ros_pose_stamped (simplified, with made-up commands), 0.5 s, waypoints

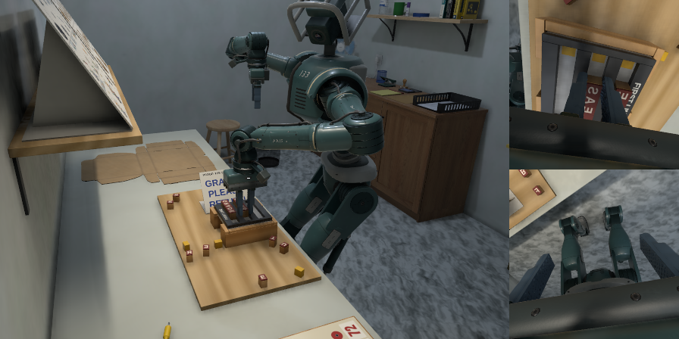R 272 -50 290, 0 0 -100, 0 -100 0, 110. L 334 400 89, 0 0 -100, 95 30 0, 19. Base. Camera 386 1398 628, -7 -92 -39, -100 7 1
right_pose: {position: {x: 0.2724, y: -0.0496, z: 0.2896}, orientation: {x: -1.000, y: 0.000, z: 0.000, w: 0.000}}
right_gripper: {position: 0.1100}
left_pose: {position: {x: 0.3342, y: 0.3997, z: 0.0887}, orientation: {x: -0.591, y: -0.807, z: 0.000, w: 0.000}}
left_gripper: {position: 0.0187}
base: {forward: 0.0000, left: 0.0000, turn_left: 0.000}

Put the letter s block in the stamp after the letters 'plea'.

right_pose: {position: {x: 0.2722, y: -0.0498, z: 0.2897}, orientation: {x: -1.000, y: 0.000, z: 0.000, w: 0.000}}
left_pose: {position: {x: 0.3339, y: 0.3997, z: 0.0876}, orientation: {x: -0.591, y: -0.807, z: 0.000, w: 0.000}}
left_gripper: {position: 0.0287}
